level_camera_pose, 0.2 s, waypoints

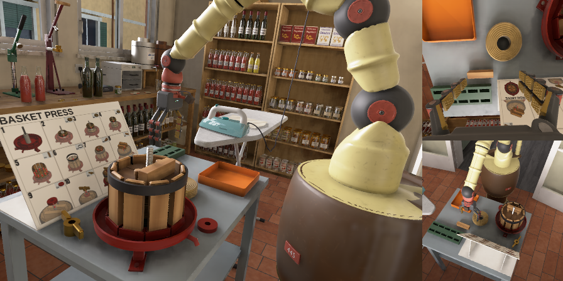R -126 303 955, -1 100 1, -45 0 -89, 124. Base. Camera 460, 3 29 96, 99 -11 0
R468576489499600501455500411124 B500500500

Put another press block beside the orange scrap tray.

R470568474500600500455500411124
